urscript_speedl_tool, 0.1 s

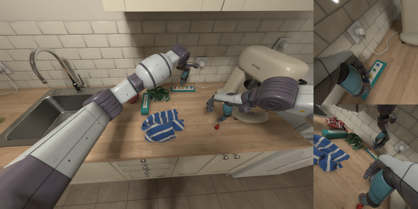R 308 428 357, -1 100 1, -33 -1 94, 48, tips 21 23 153, 30 92 155, 6 92 154. L 193 428 663, 0 100 -1, -47 -1 -88, 11, tips 22 -41 153, 31 -72 155, 5 -73 155. Base. Head -5 45. Camera 1449, 0 71 71, 100 0 0

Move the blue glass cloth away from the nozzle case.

speedl(in_tool([-0.049, -0.019, 0.020, -0.01, -0.04, 0.15]), a=5) # right
rq_move(151) # right
set_thumb([0.000, 0.000, 0.000]) # right
set_index([0.000, 0.000, 0.000]) # right
set_middle([0.000, 0.000, 0.000]) # right
speedl(in_tool([0.072, -0.101, 0.017, 0.00, 0.01, -0.14]), a=5) # left
rq_move(255) # left
set_thumb([0.000, 0.000, 0.000]) # left
set_index([0.000, 0.000, 0.000]) # left
set_middle([0.000, 0.000, 0.000]) # left
set_base([0.000, 0.000, 0.00])
set_head([0.00, 0.00])
